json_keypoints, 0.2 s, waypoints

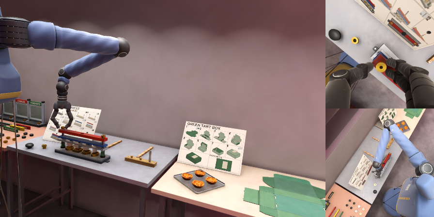R 486 -193 981, 0 0 -100, 51 -86 0, 30, tips 0 -27 177, 15 26 178, -15 25 178. Base. Camera -900 -1172 1419, 96 20 -17, 22 -97 7
{"arm": {"points": [485.5, -192.7, 1101.3, 472.8, -171.2, 981.2, 498.5, -214.5, 981.3], "thumb": [0.0, -27.3, 176.7], "index": [15.2, 25.9, 178.0], "middle": [-15.2, 25.3, 178.0]}, "base": [0.0, 0.0, 0.000]}

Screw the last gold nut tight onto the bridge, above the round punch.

{"arm": {"points": [483.9, -193.8, 1101.0, 463.5, -178.8, 981.0, 504.5, -208.9, 981.0], "thumb": [0.0, -27.4, 176.7], "index": [15.2, 26.0, 177.9], "middle": [-15.2, 25.5, 177.9]}}
